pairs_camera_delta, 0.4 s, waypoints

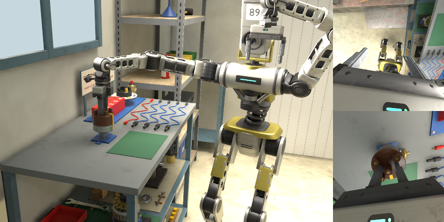R -287 -3 1495, -4 95 31, 26 -29 92, 34. L 367 -198 1246, -3 95 31, -86 -18 48, 110. Base. Camera 1455, 3 -95 -31

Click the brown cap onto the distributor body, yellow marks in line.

R: position x=+2 y=-24 z=-8 rotation rx=+0.1 ry=+0.0 rz=+0.0 grip=+36 | L: position x=+0 y=+0 z=+0 | base forward=+0 left=+0 turn_left=+0.0
